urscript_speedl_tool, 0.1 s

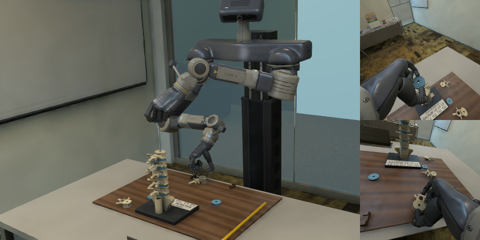R 55 733 1780, 13 90 -41, -91 -6 -41, 26, tips 16 18 107, 16 76 108, 6 44 74, -10 40 66, -21 39 60. L -103 421 1524, -27 91 32, 77 0 64, 18, tips 17 -24 107, 17 -69 108, 6 -45 62, -10 -43 56, -22 -42 51. Base. Camera 780, -2 27 96, 100 6 0

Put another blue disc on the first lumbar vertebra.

speedl(in_tool([-0.004, 0.004, 0.015, -0.09, -0.03, 0.12]), a=5) # right
rq_move(185) # right
set_thumb([0.000, 0.000, 0.000]) # right
set_index([0.000, 0.000, 0.000]) # right
set_middle([0.000, 0.000, 0.000]) # right
set_ring([0.000, 0.000, 0.000]) # right
set_little([0.000, 0.000, 0.000]) # right
speedl(in_tool([-0.003, 0.000, 0.024, 0.00, 0.00, 0.00]), a=5) # left
rq_move(247) # left
set_thumb([0.000, 0.000, 0.000]) # left
set_index([0.000, 0.000, 0.000]) # left
set_middle([0.000, 0.000, 0.000]) # left
set_ring([0.000, 0.000, 0.000]) # left
set_little([0.000, 0.000, 0.000]) # left
set_base([0.000, 0.000, 0.00])
